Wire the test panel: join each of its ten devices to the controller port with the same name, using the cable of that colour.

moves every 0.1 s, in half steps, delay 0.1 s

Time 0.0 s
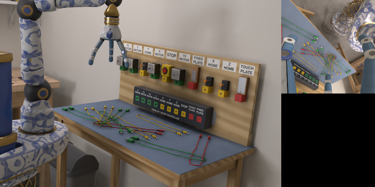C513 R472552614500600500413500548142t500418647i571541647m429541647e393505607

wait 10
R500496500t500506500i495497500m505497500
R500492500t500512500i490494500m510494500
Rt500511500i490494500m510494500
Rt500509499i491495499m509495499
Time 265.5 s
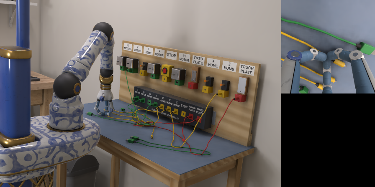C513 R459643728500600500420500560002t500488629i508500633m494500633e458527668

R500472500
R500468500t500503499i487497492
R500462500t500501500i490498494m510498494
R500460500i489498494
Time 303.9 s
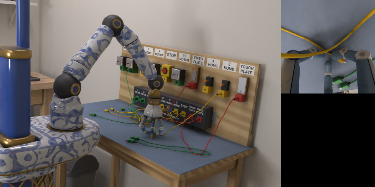C513 R523642658500600500491500400017t500484633i514509632m486509632e470517649

R503516501500500500500
hold
R501506497
Rt500498502
hold
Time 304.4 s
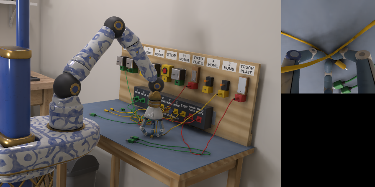C513 R524644659500600500491500400016t500485631i514509632m486509632e472519650

Rt500498503
Rt500500502i498498500m502499500
Rt500502502i496497500m504497500
Rt500498502
Ri496498500m504497500
Ri496498500m504498500
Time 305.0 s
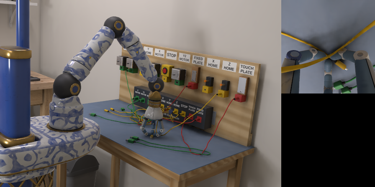C513 R524644659500600501491501400011t500486631i511506632m489507632e472519650

Ri496498500m504498500
Ri496498500m504498500
Ri495498500m504498500
Ri495498500m505497500
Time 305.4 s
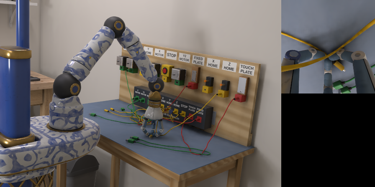C513 R524644658500600500491500400007t500484631i509505633m492504633e472519650

Ri494497499m505497499
Ri499500499m506497499
Rm507497498
Rt500501500i495499497m505499497
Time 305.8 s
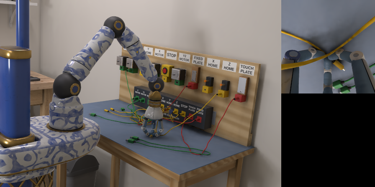C513 R524644658500600500491500400006t500483632i508503634m493503634e472519650

Rt500504499i491496494m507497494
Rt500506497i487494491m510495491
Rt500506497
hold
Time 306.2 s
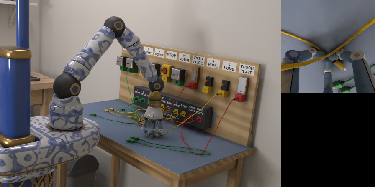C513 R524644658500600500491500400005t500484631i508504633m494503633e472519650

hold
hold
hold
hold
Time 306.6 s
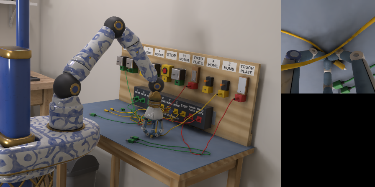C513 R524644658500600500491500400004t500486630i508503633m493502633e472519650

R497498499
R494490499
R488486496
R480484491t500503499
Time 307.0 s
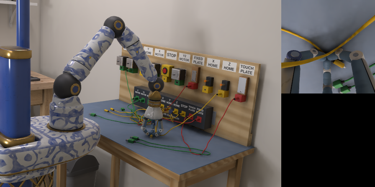C513 R524643658500600500491500400002t500487629i508501633m493500633e472519650

R475488487m512497493
R473492486
R482496490t500501501i490498495m509498495
Rt500499501i492499496m507500496
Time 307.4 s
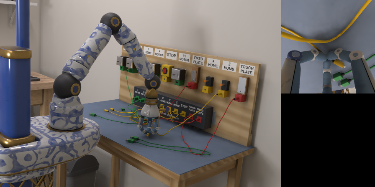C513 R519641656500600500491500400001t500489629i508501633m494500633e468515647

Rt500499501
hold
Rt500500501m508499496
hold
R500492500
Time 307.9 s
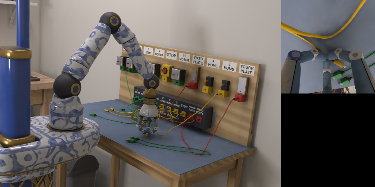C513 R518641655500600500491500400002t500488630i508501634m493500634e468515647

R500484500i491499495
R500480500
R500480500
R500474500
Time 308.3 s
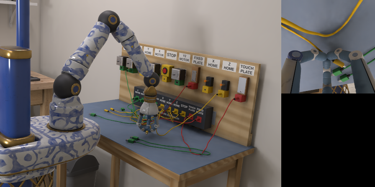C513 R518637655500600500491500400001t500488631i508501634m493500634e466513646

R500468500
R500462500
R500460500
R500464500
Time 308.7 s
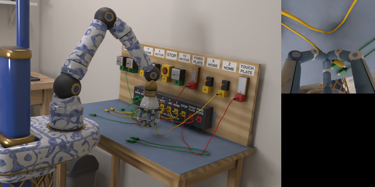C513 R518630655500600500491500400001t500488631i508501634m493500634e463510644

R500472500
R501484502
R500494500
hold
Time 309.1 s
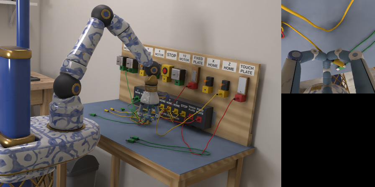C513 R518625655500600500491500400001t500488631i508501634m493500634e459508642

hold
R503492498498486501500
R506480494498470501500
R508472490497458499500
R510468489497452499500t500501500i491498495m509499495
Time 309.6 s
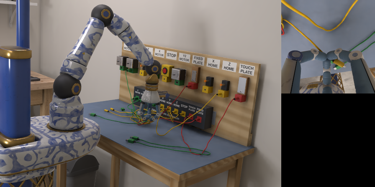C513 R518624655500600499498499400001t500488631i508501634m493500634e459507641

R516464488497446499500i490498494m510498494
R520458487496442500500t500502499i489497493m511498493
R524456490494438499500t500503498i488497492m512497492
R530456491496434498500t500504498i487496491m513497491
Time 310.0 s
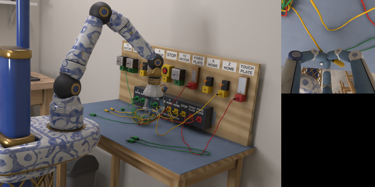C513 R522615652501600497540497408001t500488631i508501634m494500634e458505636

R536458494496432498500t500504498i486496491m513496491
R542458495498430497500
R547460499498428497500i486496490m514496490
R550464502497426495500t500504497
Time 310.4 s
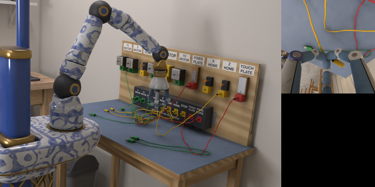C513 R529606651505600496579493439000t500489631i507500634m493500634e459504632

R553468505499428494500
R554470507500428496500
R555474509500428496500
R557476512501430494500
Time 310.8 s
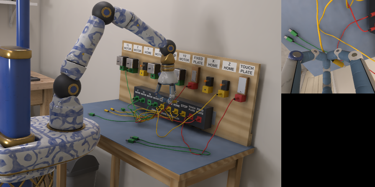C513 R541599652511599499599489489000t500489631i507500634m493499634e463505630

R553476514501434494500
R552480515502440496500
R548484517502442496500
R545486519502446496500
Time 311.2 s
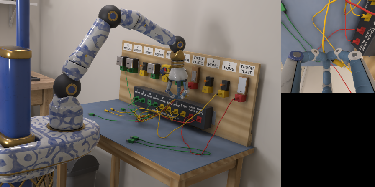C513 R552594655513599505592486537000t500489631i507500634m493499634e470508629

R537488522502454496500
R533492522503460498500
R530494522503474498500
R523496519502488499500
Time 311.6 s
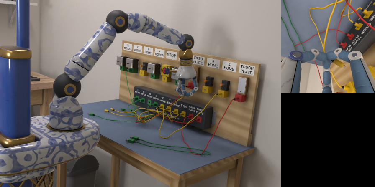C513 R561591659512599511573484567000t500489631i507500634m493499634e478513629

R512498512501496497500
hold
hold
hold
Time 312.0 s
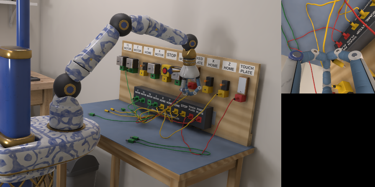C513 R564591662512598512569483571000t500489631i507500634m493499634e480515629

hold
hold
R514500510
R527500525
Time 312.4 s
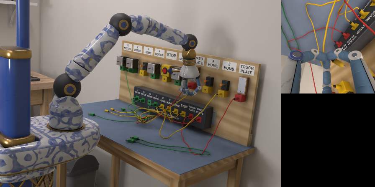C513 R564591662513598512569482571000t500489631i507500634m493499634e480515629

R538502535
R539502537
R533502531
R525502522
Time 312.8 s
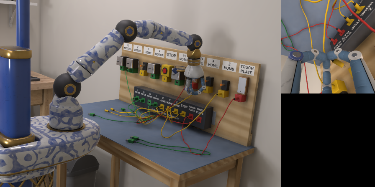C513 R571591668512599512569483571000t500489631i507500634m493499634e487522633

R514500510
hold
hold
R503498505
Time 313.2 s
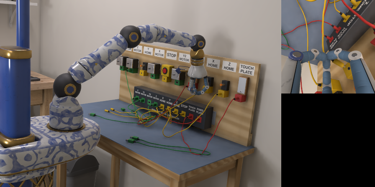C513 R575591671512598512569483571000t500489631i507500634m493499634e491527635

R506498510
R508498509
R506498506
R507500503
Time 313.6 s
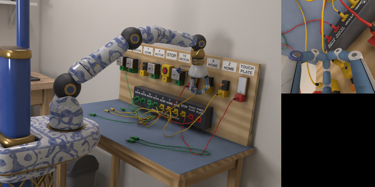C513 R576591673513598512569482571000t500489631i507500634m493499634e492529636

R507502503
R507502503
R506502501
R506500501
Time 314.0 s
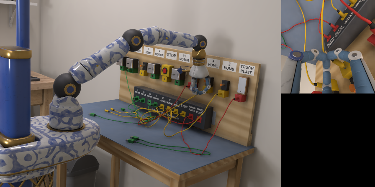C513 R577591674512598512569482571001t500489631i507500634m493499634e493531637

R505498504i486496490
R503496505502496499500
R503492505505494497500
R502488503506492494500
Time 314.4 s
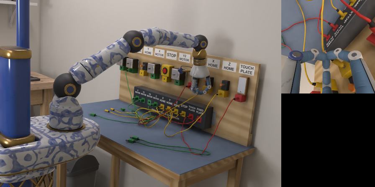C513 R578591674513598513567482571001t500488631i507499634m493498634e494532637

R500486504506490494500
R501486506506490494500
R503488505507492496500
R502492503505496497500
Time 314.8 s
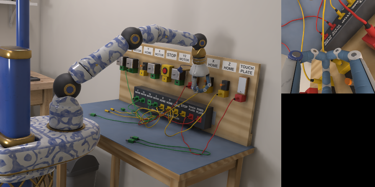C513 R578589675516597518562476575002t500488632i507499634m493498634e492529635

hold
hold
R508498509t500508495i483496487m517496487
R513500513t500515489i475491476m526491476
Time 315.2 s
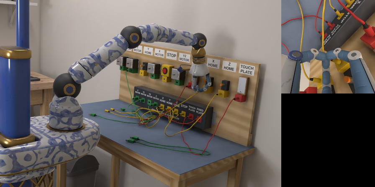C513 R578588675516597520561474575002t500488632i507499634m493498634e492527634

R515504517t500522481i468487461m532488461
R515506517t500523480i468487460m532488460
R513504518m532489461
R514502519i468489461
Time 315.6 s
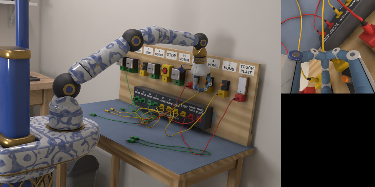C513 R579588676516597520561475575002t500488632i506496633m494496633e494531635

R517500520
R518498517
R519500516t500525479
R522502517
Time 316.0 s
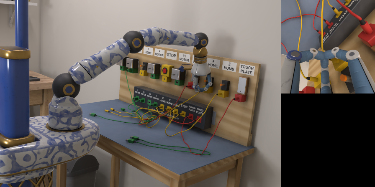C513 R580588676516597519561475575005t500486632i507494633m494494633e495533636

R520504518
R518506517t500525479i468493464m532492462
R510504513t500523482i470495469m530493467
R504504507t500521485i472496474m528494472
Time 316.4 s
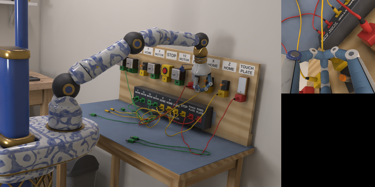C513 R580588677516597519561475575007t500486632i507492632m494493633e496534636

R499502503t500519487i474497478m526495476
R497502499t500516489i477498482m523496480
R498502501t500514491i479499485m521497483
R499502503
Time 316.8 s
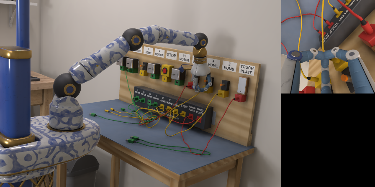C513 R579588676516597520561474575004t500487633i507494633m494495634e494530635

R500502504t500514491i478497484m522496482
Rt500514490i477497483m522495481
R500502504t500515490i477496482m523494480
R494502499t500515489i476496481m523494479
R488502491t500516488i476495480m524493478
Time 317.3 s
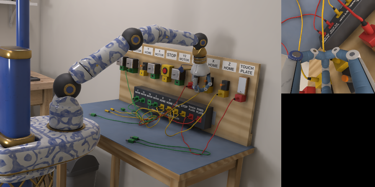C513 R579588676516597520561474575003t500487633i507495633m494496634e493529635

R489500493t500516488i475494479m525493477
Rt500516487i474493477m526491475
Rt500516486
Rt500517486i473492475m527490474
Ri472491475m527490473
R499498498t500518485i472491474m528489472
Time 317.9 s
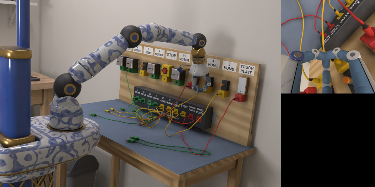C513 R578588675517597520561474575000t500489633i507497634m494498635e491527634

Rt500518484i471490472m528489471
Rt500519483i471490471m528489469
Rm529488469
Ri470490470m529488468
Rt500520482i470489469m530488467
Ri469489468m530488466
Rt500521481i469489467m530487465
Rt500521480i468489466m531487464
Ri468488465m531487463
Rt500522479i468488464
Rm532487462
Rt500522478i467488462m532486460
Rt500523478
Ri466487461m533486459
R496498498t500523477i466487460m533486458
R491498494t500524476i466487459m533486457
R489500490
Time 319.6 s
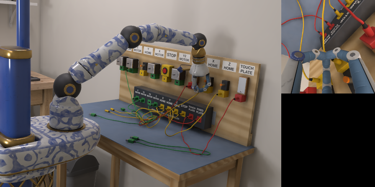C513 R578588675516597520561474575000t500490634i507497634m494498635e492527634

R489500490
hold
R494498494
hold
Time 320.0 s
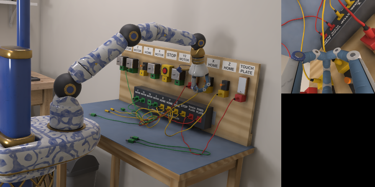C513 R577588674517597520561474575000t500491634i507498634m494499635e490525633

Rt500523478i467486461m532485459
Rt500515486i477491476m523490474
R494498494t500501495i496501492m504501491
Rt500493499i508508498m492508497
Rt500492500i509509499m491509498
Ri508508502
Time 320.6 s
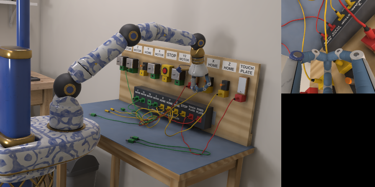C513 R576588674516597520561474575004t500488631i509502631m492504631e490525633

Ri503505502m496503502
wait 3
Ri500499500
hold
hold
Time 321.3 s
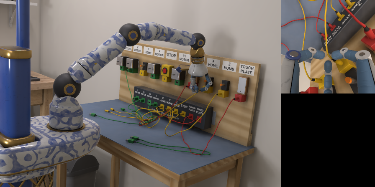C513 R576588674516597520561474575018t500483633i514509633m486508633e490525633

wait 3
R490492492
R478482480
R463476467
R455474457500502500500
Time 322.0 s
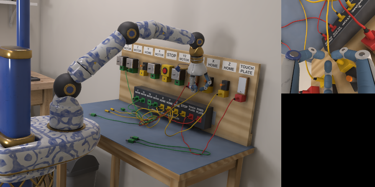C513 R574586672517597520561474575017t500483633i515508633m486508633e488522631

R447478453498512501500
R443484450497524502500
R441492450496536505500
R440502452497546507500
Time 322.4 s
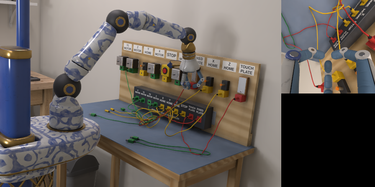C513 R565582663518597519565474571017t500483633i515508633m486508633e475510626

R442516459497554507500
R442528463495560508500
R443538469495564508500
R445544473496566509500
